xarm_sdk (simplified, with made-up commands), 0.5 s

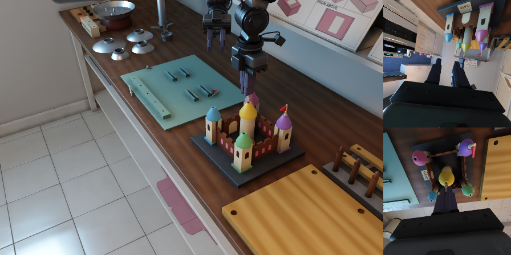R 344 -9 222, 1 0 -100, 37 -93 0, 4. L 307 225 251, -24 -87 -43, 96 -26 0, 30. Base. Camera 67 -816 748, 11 78 -61, 98 -17 -4
right.set_servo_cartesian([343.7, -8.6, 222.5, 180.0, -0.5, 21.5])
right.set_gripper_position(35)
left.set_servo_cartesian([306.6, 225.0, 251.3, -179.6, 64.4, 75.0])
left.set_gripper_position(269)
base.move(0.0, 0.0, 0.0)

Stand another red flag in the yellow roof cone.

right.set_servo_cartesian([344.8, -8.3, 214.8, 180.1, 1.1, 21.5])
right.set_gripper_position(0)
base.move(-0.1, 0.0, 0.0)
